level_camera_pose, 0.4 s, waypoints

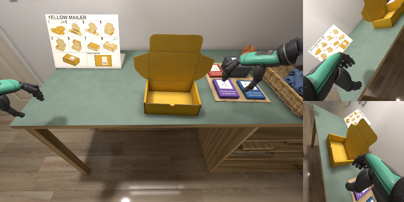R 297 308 373, -7 100 6, -71 -9 70, 60, tips 15 9 124, 21 85 125, 4 84 125, -12 85 122, -28 87 109. L -424 359 312, 6 99 14, -44 15 -89, 60, tips 15 -9 124, 21 -84 125, 4 -84 125, -13 -85 121, -27 -87 109. Base. Head 0 41. Camera 1319, 0 73 68, 100 0 0
R574577343493600506429491570060t500500500i500500500m500500500r500500500l500500500 L394590328506599514456515411060t500500500i500500500m500500500r500500500l500500500 B500500500 E500500

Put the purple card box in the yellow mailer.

L394590328506599513456515411060m500499500 B507489502
